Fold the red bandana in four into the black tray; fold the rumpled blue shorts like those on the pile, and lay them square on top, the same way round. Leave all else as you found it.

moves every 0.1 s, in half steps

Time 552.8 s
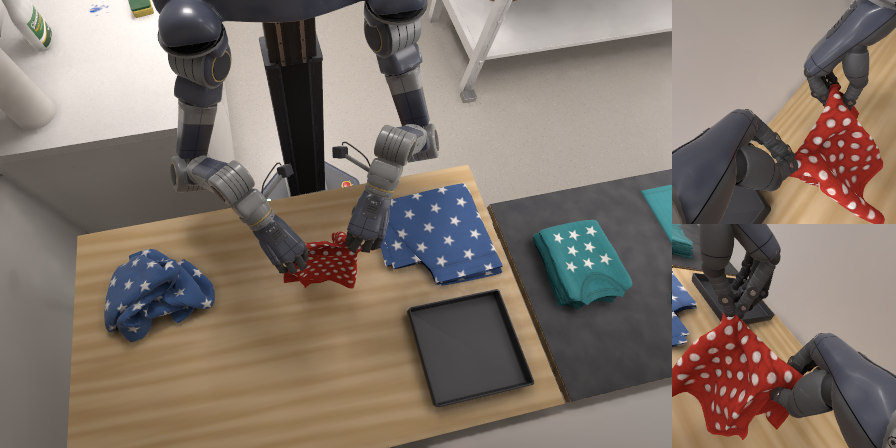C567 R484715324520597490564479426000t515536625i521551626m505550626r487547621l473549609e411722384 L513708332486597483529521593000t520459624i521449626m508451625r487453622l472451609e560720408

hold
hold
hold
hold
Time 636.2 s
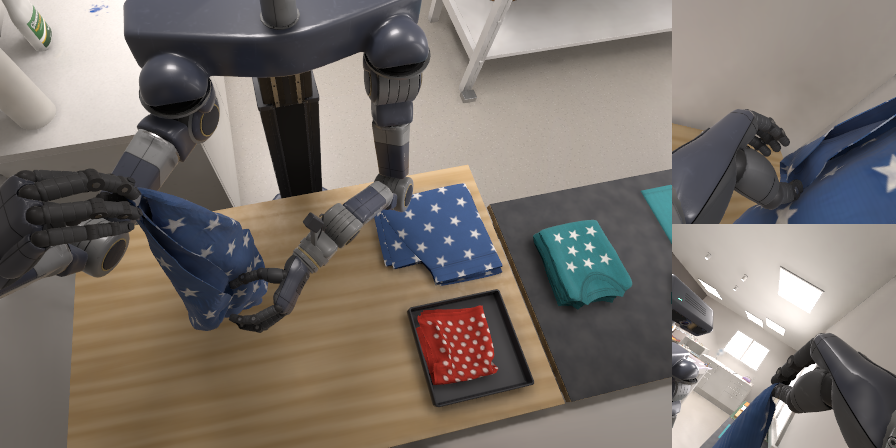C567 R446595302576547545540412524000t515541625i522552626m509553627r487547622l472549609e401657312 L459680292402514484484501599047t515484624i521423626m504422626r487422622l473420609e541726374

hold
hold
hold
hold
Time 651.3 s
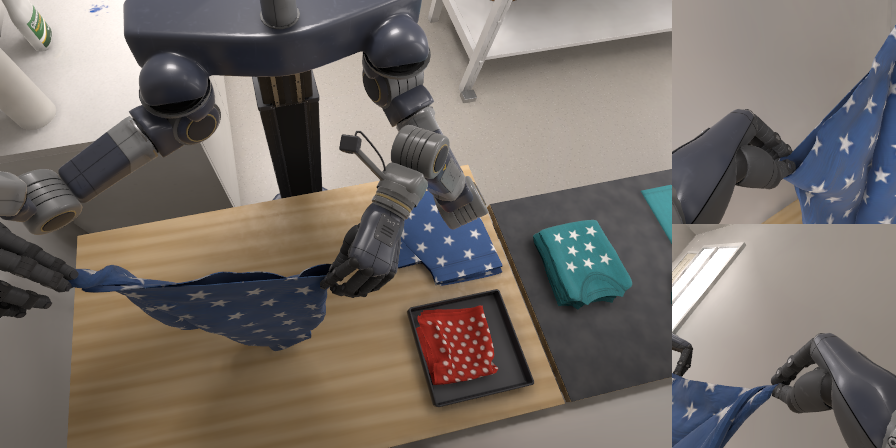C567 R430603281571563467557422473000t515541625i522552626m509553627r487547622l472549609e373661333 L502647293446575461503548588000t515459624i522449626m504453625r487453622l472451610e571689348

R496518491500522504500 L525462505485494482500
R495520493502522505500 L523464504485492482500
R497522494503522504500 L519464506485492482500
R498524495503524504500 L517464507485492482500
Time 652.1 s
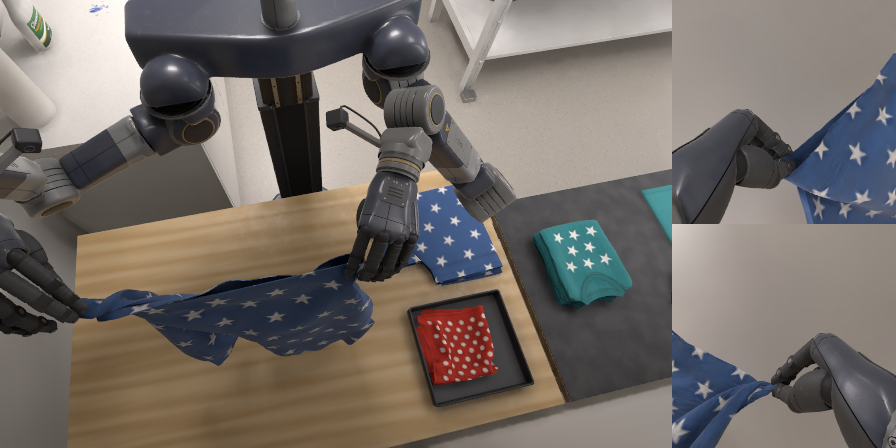C567 R428614276552568447548426452000t515541625i522552626m509553627r487547622l472549609e366667344 L510632293474575439508564576000t515458624i522449626m504453625r487453622l472451610e576670345

R502532497505524503500 L508464507486488483500
R502530497503522502500 L508468507490488485500
R503526499503518504500 L506474506492490489500
R502518501501514503500 L504480505493492492500
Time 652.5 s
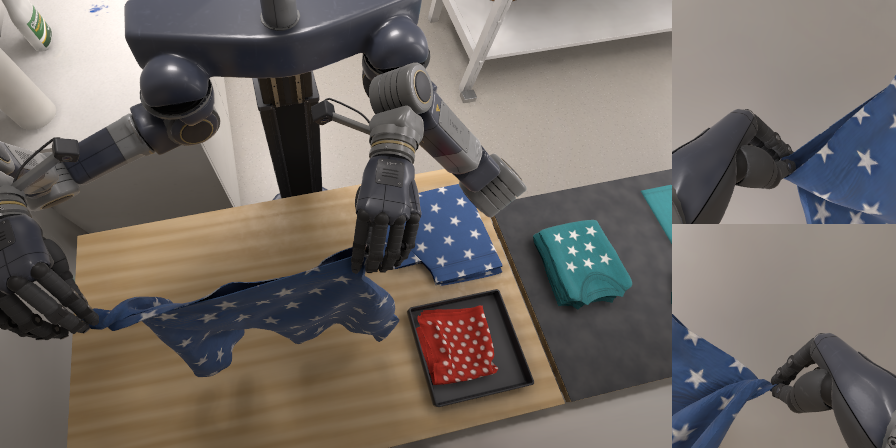C567 R428621274542570442541429443000t515541625i522552626m509553627r487547622l472549609e364668348 L512625293488572432509569572000t515458624i522449626m504453625r487453622l472451610e576662344

R501510503502510501500 L504486505494494494500
R501504503
hold
hold
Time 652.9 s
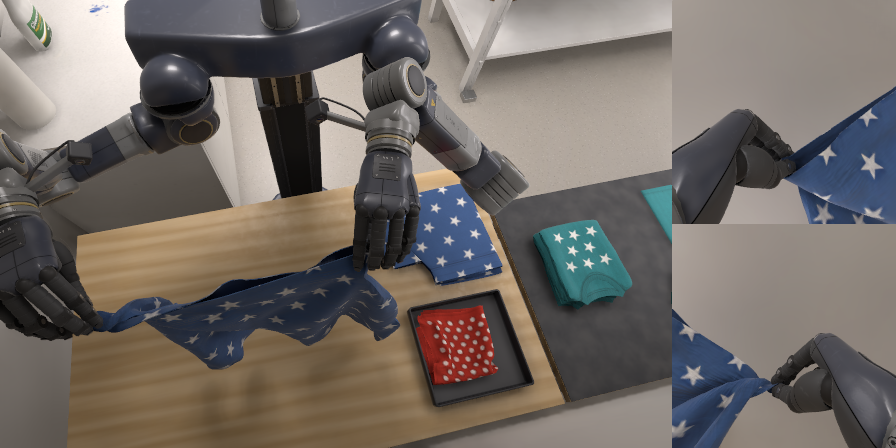C567 R428623274539571441538429441000t515541625i522552626m509553627r487547622l472549609e363669349 L512623293492571430509571570000t515458624i522449626m504453625r487453622l472451610e576659343

hold
hold
hold
hold
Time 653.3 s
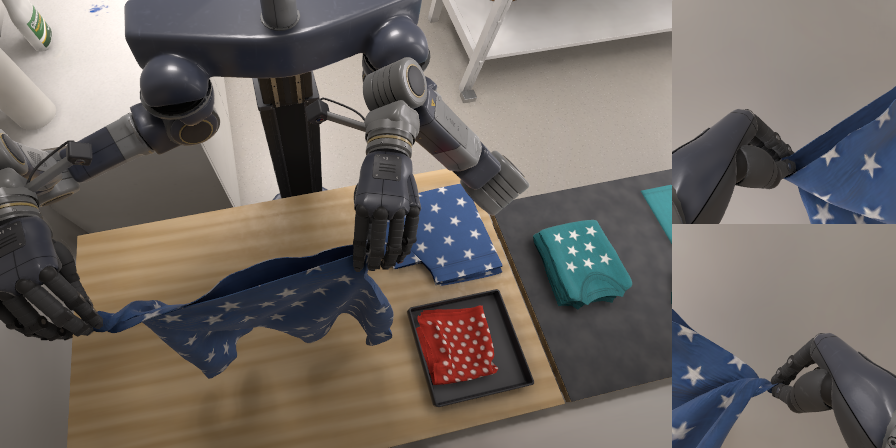C567 R428623274539571441538429441000t515541625i522552626m509553627r487547622l472549609e363669349 L512623293492571430509571570000t515458624i522449626m504453625r487453622l472451610e576659343

L503498504
hold
hold
hold
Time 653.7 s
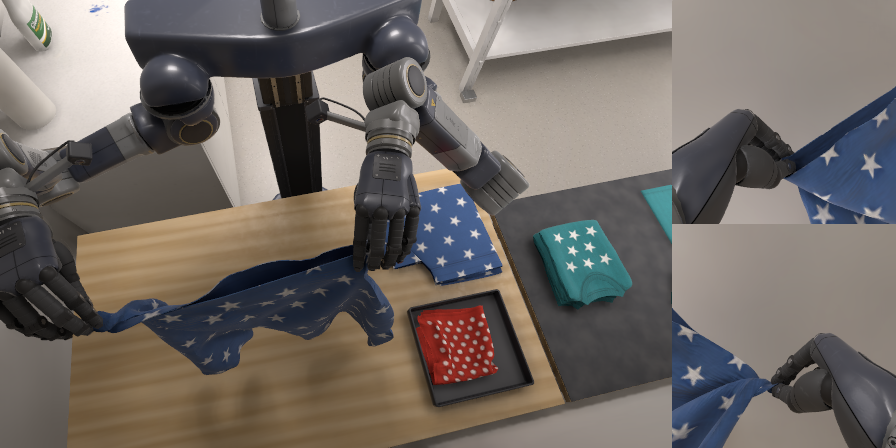C567 R428623274539571441538429441000t515541625i522552626m509553627r487547622l472549609e363669349 L512623293492571430509571570000t515458624i522449626m504453625r487453622l472451610e576659343

hold
hold
hold
hold
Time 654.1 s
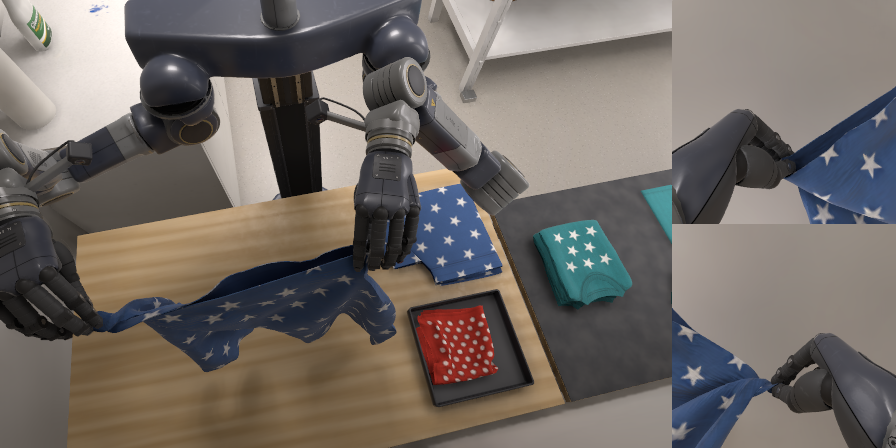C567 R428623274539571441538429441000t515541625i522552626m509553627r487547622l472549609e363669349 L512623293492571430509571570000t515458624i522449626m504453625r487453622l472451610e576659343

hold
hold
hold
hold
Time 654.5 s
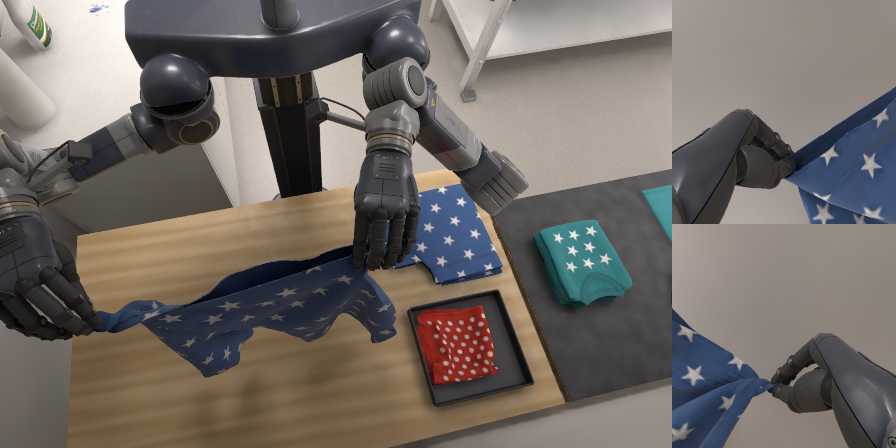C567 R428623274539571441538429441000t515541625i522552626m509553627r487547622l472549609e363669349 L512623293492571430509571570000t515458624i522449626m504453625r487453622l472451610e576659343

hold
hold
hold
hold
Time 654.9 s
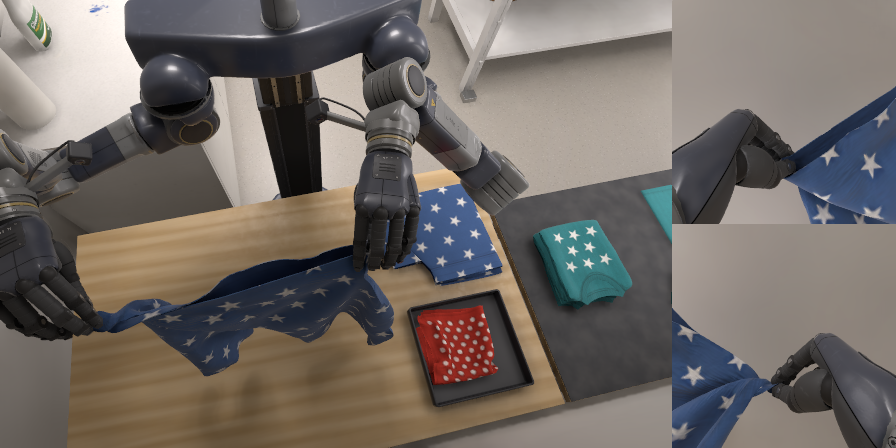C567 R428623274539571441538429441000t515541625i522552626m509553627r487547622l472549609e363669349 L512623293492571430509571570000t515458624i522449626m504453625r487453622l472451610e576659343

hold
hold
hold
hold
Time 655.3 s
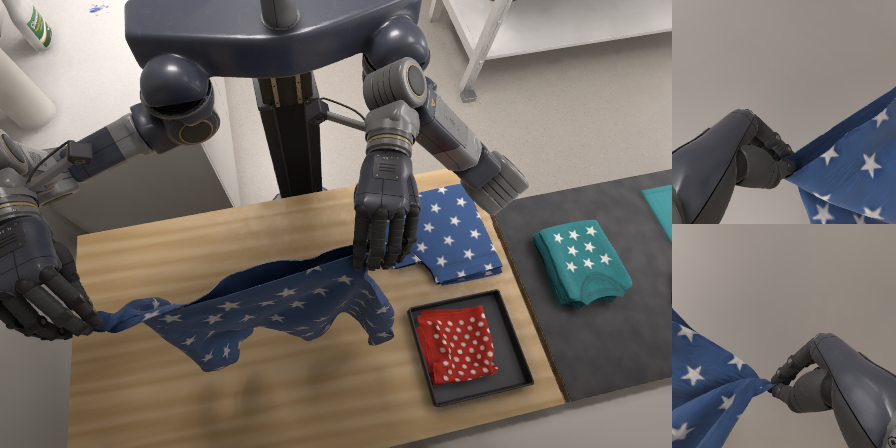C567 R428623274539571441538429441000t515541625i522552626m509553627r487547622l472549609e363669349 L512623293492571430509571570000t515458624i522449626m504453625r487453622l472451610e576659343

hold
hold
hold
hold
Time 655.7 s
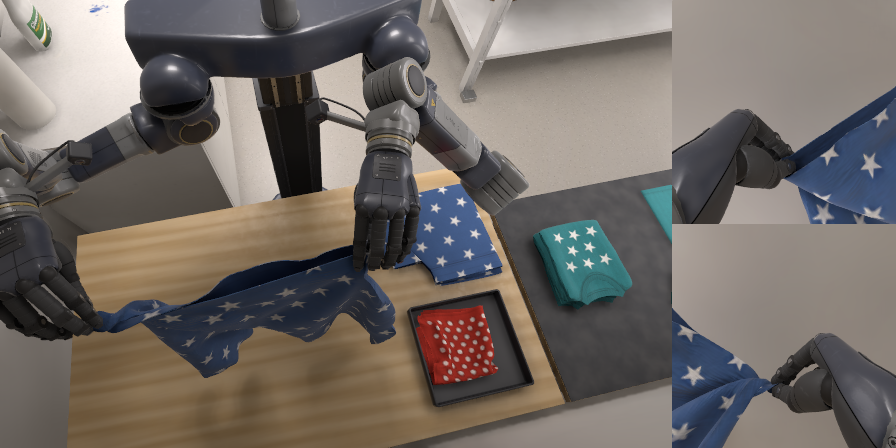C567 R428623274539571441538429441000t515541625i522552626m509553627r487547622l472549609e363669349 L512623293492571430509571570000t515458624i522449626m504453625r487453622l472451610e576659343

hold
hold
hold
hold
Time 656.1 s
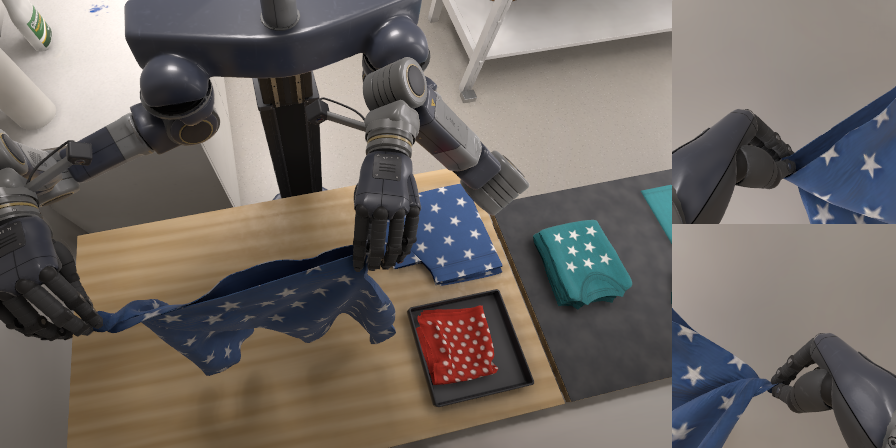C567 R428623274539571441538429441000t515541625i522552626m509553627r487547622l472549609e363669349 L512623293492571430509571570000t515458624i522449626m504453625r487453622l472451610e576659343

hold
hold
hold
hold
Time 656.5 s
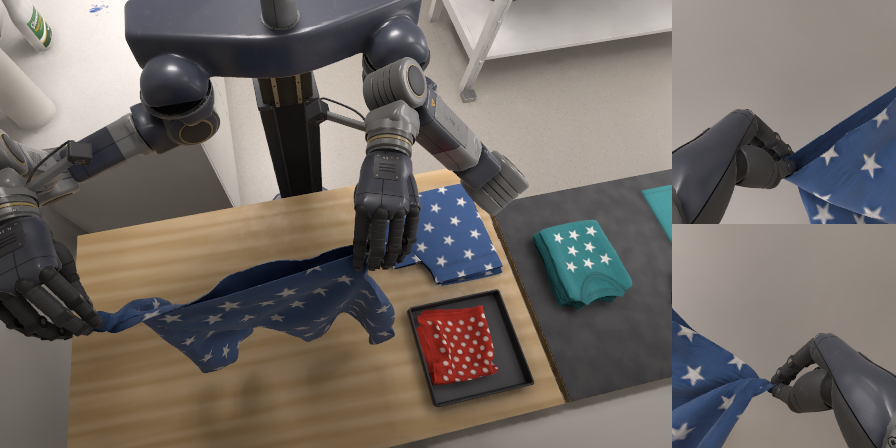C567 R428623274539571441538429441000t515541625i522552626m509553627r487547622l472549609e363669349 L512623293492571430509571570000t515458624i522449626m504453625r487453622l472451610e576659343

hold
hold
hold
hold
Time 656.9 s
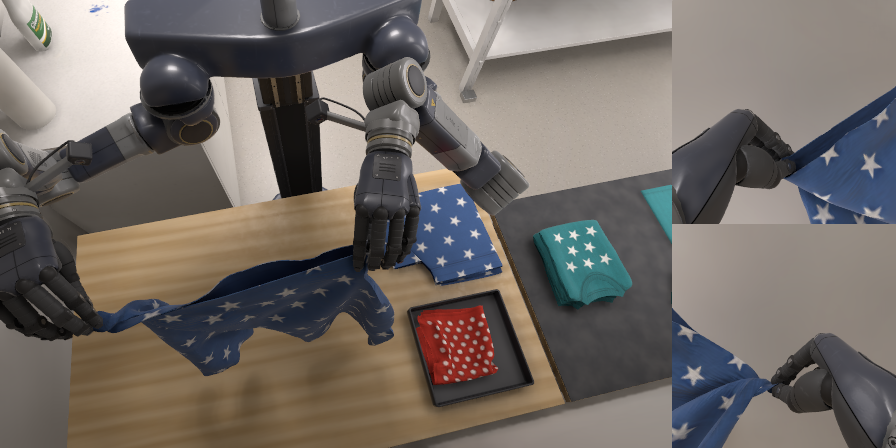C567 R428623274539571441538429441000t515541625i522552626m509553627r487547622l472549609e363669349 L512623293492571430509571570000t515458624i522449626m504453625r487453622l472451610e576659343

hold
hold
hold
hold
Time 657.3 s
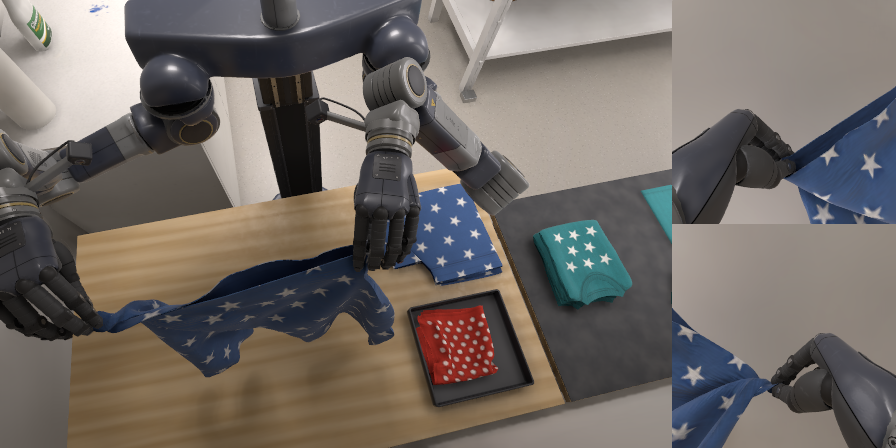C567 R428623274539571441538429441000t515541625i522552626m509553627r487547622l472549609e363669349 L512623293492571430509571570000t515458624i522449626m504453625r487453622l472451610e576659343

hold
hold
hold
hold
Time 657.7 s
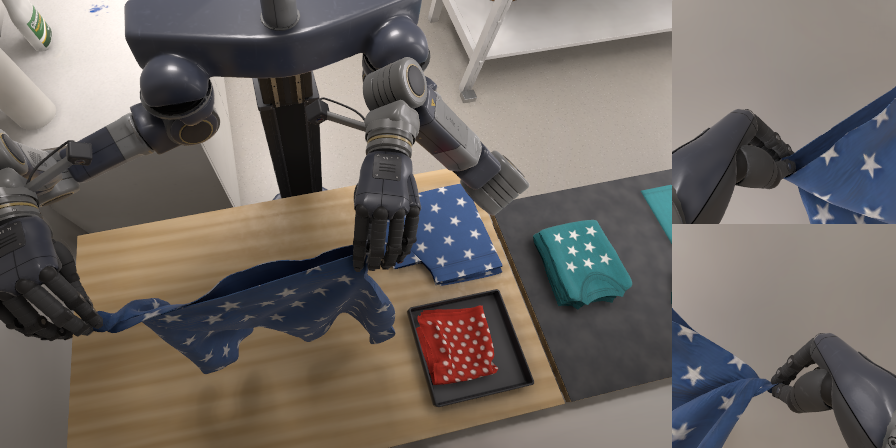C567 R428623274539571441538429441000t515541625i522552626m509553627r487547622l472549609e363669349 L512623293492571430509571570000t515458624i522449626m504453625r487453622l472451610e576659343

hold
hold
hold
hold
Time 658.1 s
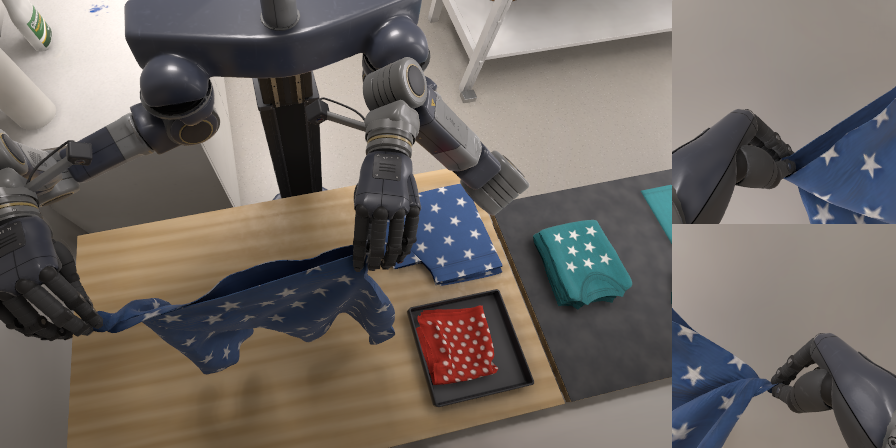C567 R428623274539571441538429441000t515541625i522552626m509553627r487547622l472549609e363669349 L512623293492571430509571570000t515458624i522449626m504453625r487453622l472451610e576659343

hold
hold
hold
hold
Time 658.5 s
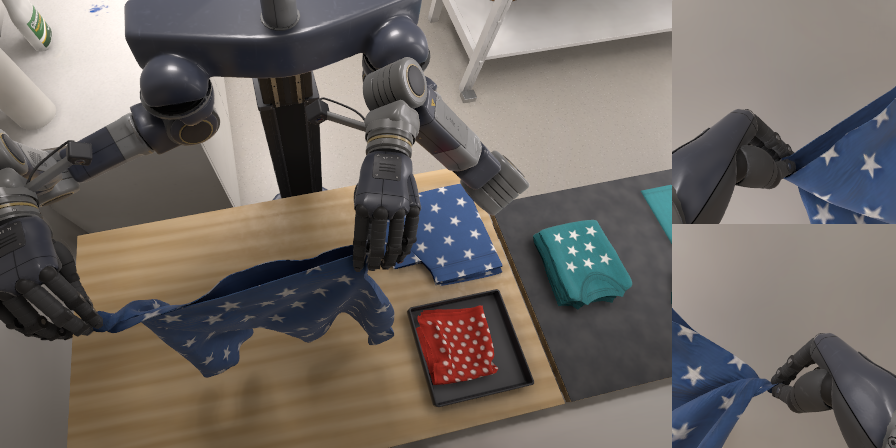C567 R428623274539571441538429441000t515541625i522552626m509553627r487547622l472549609e363669349 L512623293492571430509571570000t515458624i522449626m504453625r487453622l472451610e576659343

hold
hold
hold
hold
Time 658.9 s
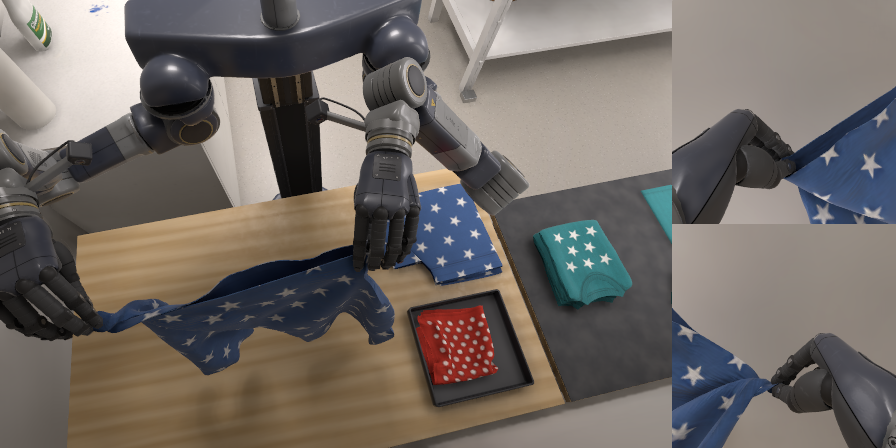C567 R428623274539571441538429441000t515541625i522552626m509553627r487547622l472549609e363669349 L512623293492571430509571570000t515458624i522449626m504453625r487453622l472451610e576659343

hold
hold
hold
hold
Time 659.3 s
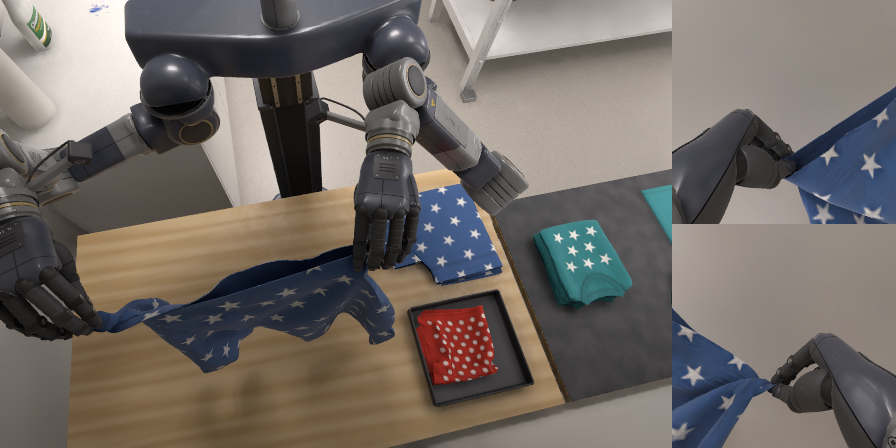C567 R428623274539571441538429441000t515541625i522552626m509553627r487547622l472549609e363669349 L512623293492571430509571570000t515458624i522449626m504453625r487453622l472451610e576659343

hold
hold
hold
hold
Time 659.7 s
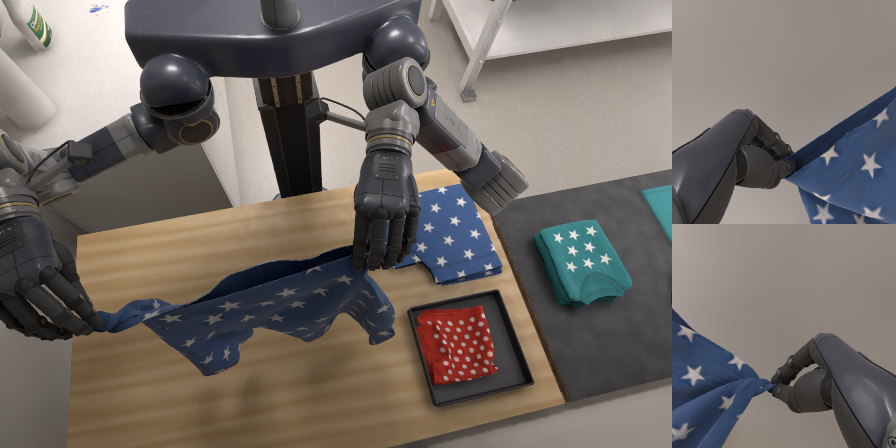C567 R428623274539571441538429441000t515541625i522552626m509553627r487547622l472549609e363669349 L512623293492571430509571570000t515458624i522449626m504453625r487453622l472451610e576659343

hold
hold
hold
hold
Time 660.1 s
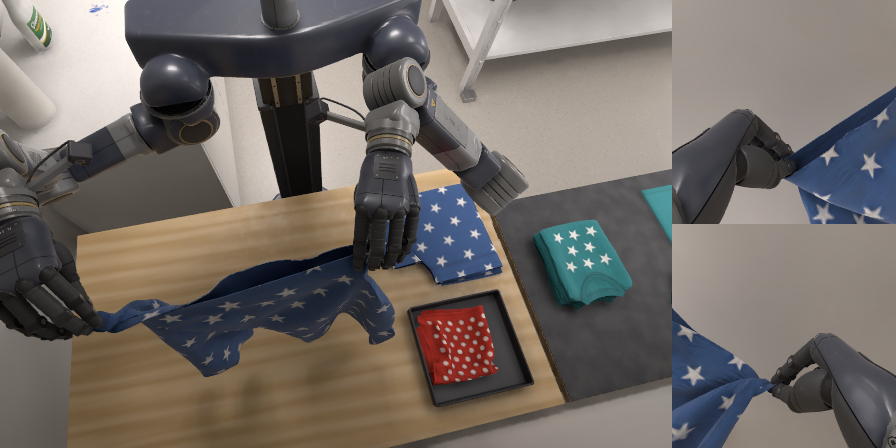C567 R428623274539571441538429441000t515541625i522552626m509553627r487547622l472549609e363669349 L512623293492571430509571570000t515458624i522449626m504453625r487453622l472451610e576659343

hold
hold
hold
hold
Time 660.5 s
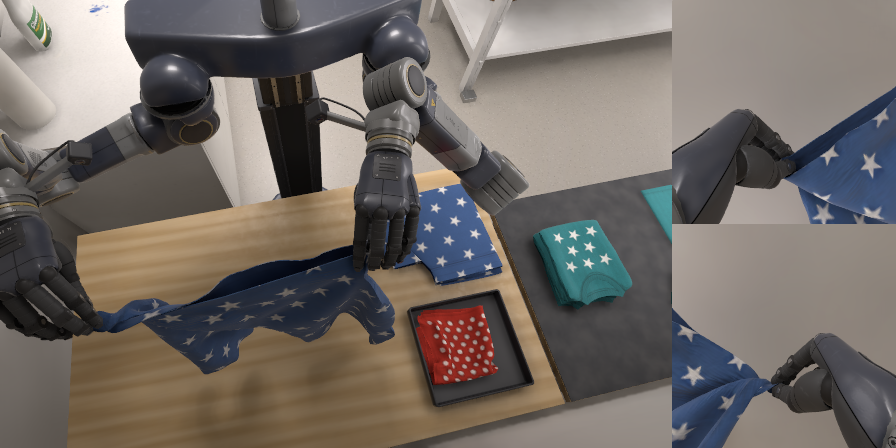C567 R428623274539571441538429441000t515541625i522552626m509553627r487547622l472549609e363669349 L512623293492571430509571570000t515458624i522449626m504453625r487453622l472451610e576659343

hold
hold
hold
hold
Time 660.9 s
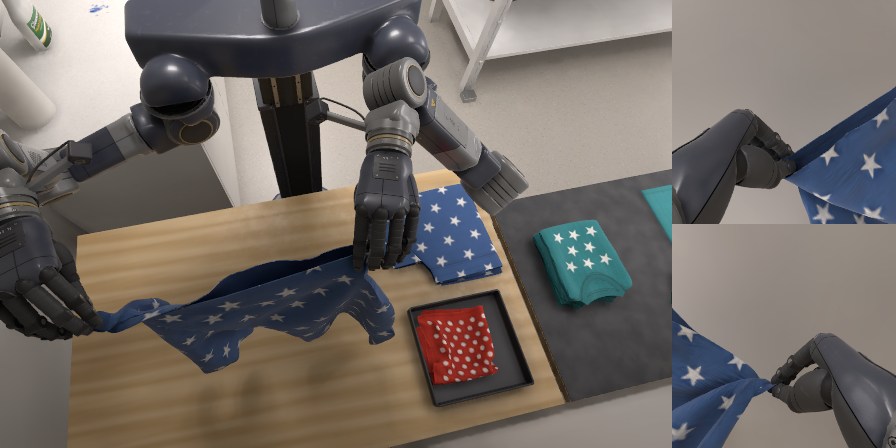C567 R428623274539571441538429441000t515541625i522552626m509553627r487547622l472549609e363669349 L512623293492571430509571570000t515458624i522449626m504453625r487453622l472451610e576659343

hold
hold
hold
hold
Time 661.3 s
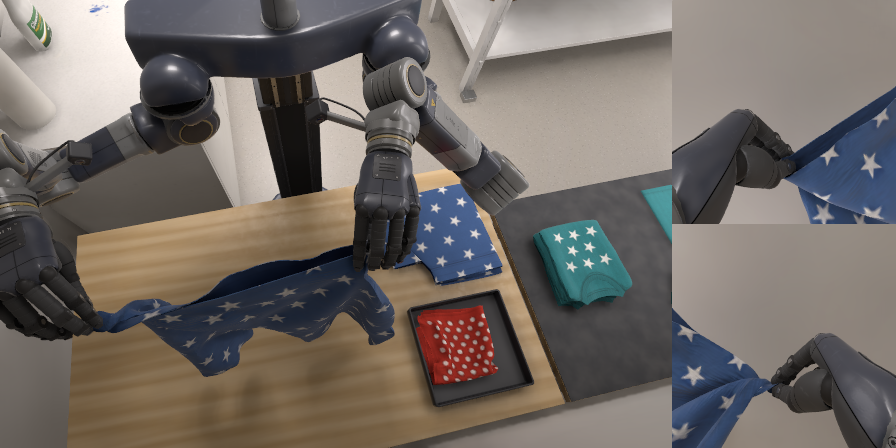C567 R428623274539571441538429441000t515541625i522552626m509553627r487547622l472549609e363669349 L512623293492571430509571570000t515458624i522449626m504453625r487453622l472451610e576659343

hold
Le488512493
Le456536476
Le428554464
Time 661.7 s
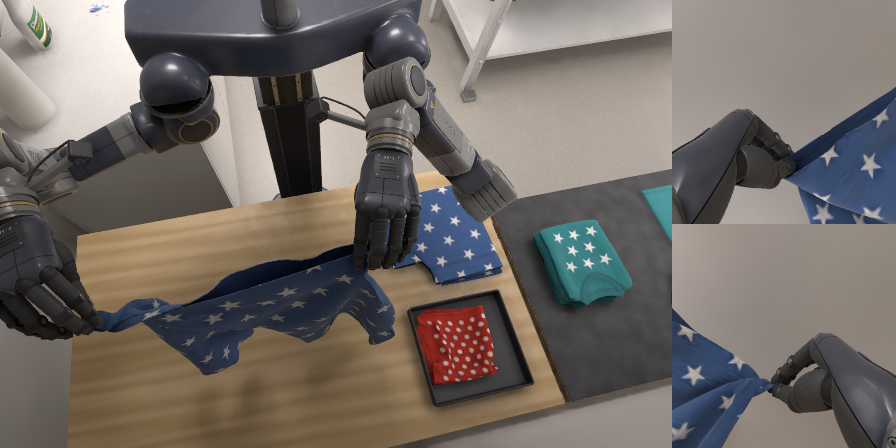C567 R428623274539571441538429441000t515541625i522552626m509553627r487547622l472549609e363668349 L512623293491571430509571570000t515458624i522449626m504453625r487453622l472451610e572663341

L501500503e417558465
Le411550471
Le410544477
Le404538483
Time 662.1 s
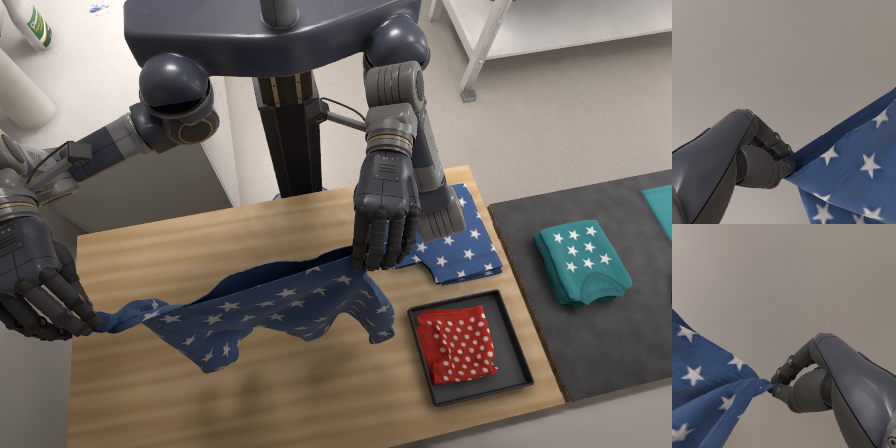C567 R428623274539571441538429441000t515541625i522552626m509553627r487547622l472549609e363669349 L512623293491571430509570570000t515458624i522449626m504453625r487453622l472451610e553674334

Le403532489
Le406524496
Le403520501
Le405512506
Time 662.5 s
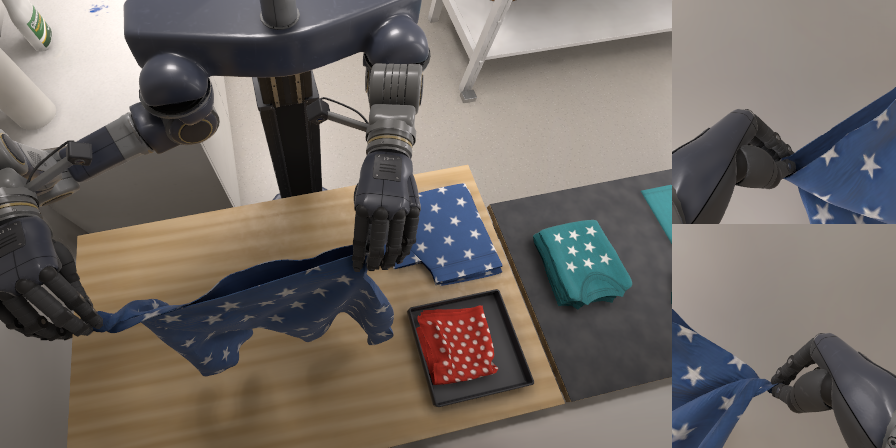C567 R428623274539571441538429441000t515541625i522552626m509553627r487547622l472549609e363668349 L512623293491571430509570570000t515458624i522449626m504453625r487453622l472451610e531679333

Le406506512
Le403500517
Le405494522
Le406490528
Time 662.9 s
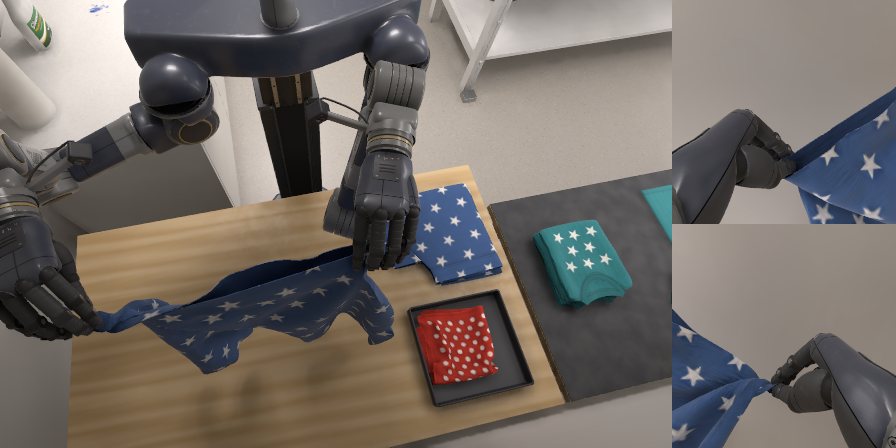C567 R428623274539571441538429441000t515541625i522552626m509553627r487547622l472549609e363669349 L512623293491571430509570570000t515458624i522449626m504453625r487453622l472451610e510679336

Le410480534
Le411476540
R500500504 Le423472539
R501508503503498499500 L503494504499498497500e454482525
